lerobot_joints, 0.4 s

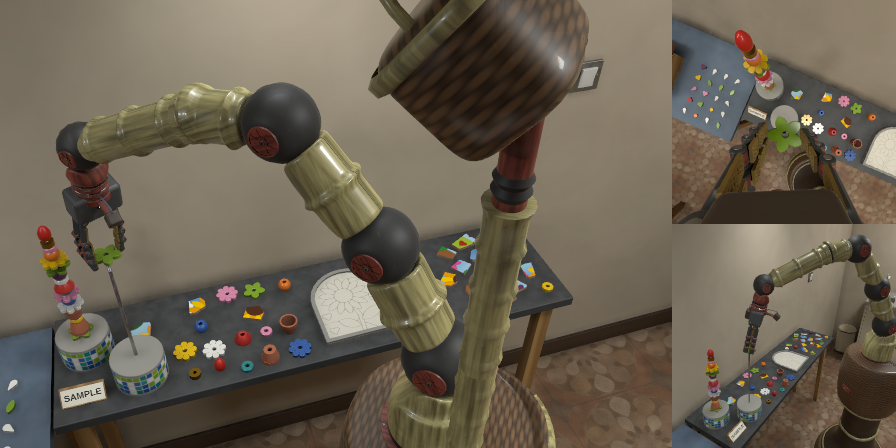R joints 7 29 2 84 -5 55 25, 730 -104 1147, 17 -10 -98, -49 -87 0, 52. Torso joints 265. Base. Camera -21 705 2047, 24 -73 -64, -95 -30 -1
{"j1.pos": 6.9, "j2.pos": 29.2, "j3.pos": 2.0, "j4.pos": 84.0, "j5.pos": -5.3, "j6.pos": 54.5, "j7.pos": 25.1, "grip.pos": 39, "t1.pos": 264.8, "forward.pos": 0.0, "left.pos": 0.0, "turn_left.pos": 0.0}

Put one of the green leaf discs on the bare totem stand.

{"j1.pos": 6.9, "j2.pos": 29.3, "j3.pos": 2.3, "j4.pos": 84.3, "j5.pos": -5.4, "j6.pos": 53.7, "j7.pos": 25.1, "grip.pos": 32, "t1.pos": 264.8, "forward.pos": 0.2, "left.pos": 0.1, "turn_left.pos": 0.0}
